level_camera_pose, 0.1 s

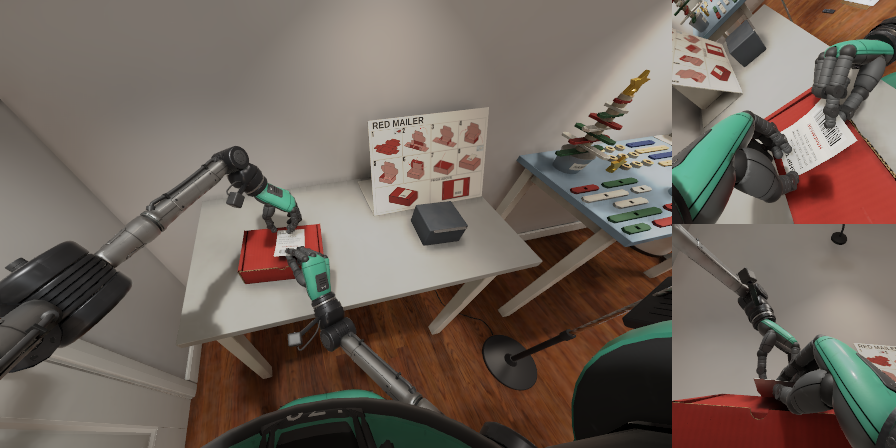R -115 513 349, -67 23 70, 17 -88 45, 0, tips 16 42 124, 17 53 125, 7 45 64, -10 43 57, -22 42 51. L -146 507 429, -13 99 -8, -98 -14 -16, 24, tips 15 -27 124, 21 -66 125, 4 -67 125, -13 -67 122, -28 -68 109. Base. Head -8 46. Camera 605, 0 75 66, 100 -1 0
R471628337433523570517412545000t500500500i500500500m500500500r500500500l500500500 L464627357487599492402486484024t500500500i500500500m500500500r500500500l500500500 B500500500 E500500

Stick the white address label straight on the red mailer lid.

Rt502506498i501494498l501499500 L464630357487599493402486484019t500495499i500504500m500502500
